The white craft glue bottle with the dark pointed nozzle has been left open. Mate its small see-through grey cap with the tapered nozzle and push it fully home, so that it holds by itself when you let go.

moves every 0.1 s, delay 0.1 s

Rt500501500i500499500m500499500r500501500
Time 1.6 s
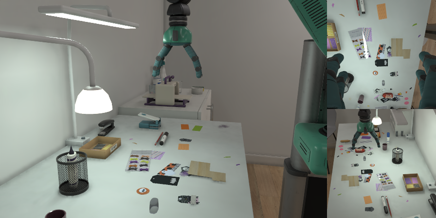C513 R512521477500600500597500476126t518426647i518574647m482574647r482426647e575443439

R499502497500498501500t500512500i500488500m500488500r500512500
R498505493500496502500
R497510486499492504500t500510499i500490499m500490499r500510499
R495514480499489507500t500507499i500490499m500490499r500510499
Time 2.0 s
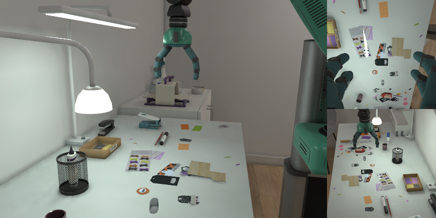C513 R511523474497600499598503483107t518438647i518561647m482561647r482439647e576442438

R493518475499486508500t500506500i500489500m500489500r500511500
R492519471500484509500t500505500i500488500m500488500r500512500
R491521469501484510500t500506500i500488500m500488500r500512500
R492521468502484510500t500507500i500488500m500488500r500512500
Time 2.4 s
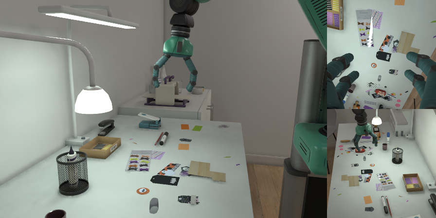C513 R507532462484599497599516505086t518446646i518548647m482548647r482452647e579440433

R492521468502484509500t500508500i500495500m500495500r500505500
R491521468503484509500t500509500i500495500m500495500r500505500
R491521467504484509500t500509500i500496500m500496500r500504500
R492521466505483509500t500504500i500499500m500499500r500501500
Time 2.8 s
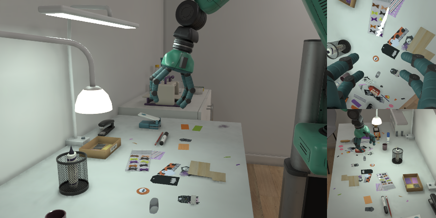C513 R503541447471596497591528530068t518456646i518540647m482540647r482460647e580439428

R492521467506484509500t500505500i500487499m500487499r500513499
R492520468507484508500t500504500i500498500m500498500r500502500
R492521467508484507500t500509499i500488498m500488498r500512498
R492521468509485507500t500501500i500504500m500504500r500496500
